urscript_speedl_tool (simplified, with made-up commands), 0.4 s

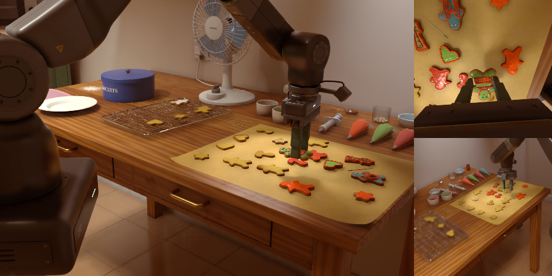R 213 367 961, 0 100 1, -51 1 -86, 41. Camera 428, 0 33 94, 100 -1 0

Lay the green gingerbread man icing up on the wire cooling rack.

speedl(in_tool([-0.217, -0.061, -0.022, 0.00, 0.00, 0.00]), a=5)
rq_move(162)
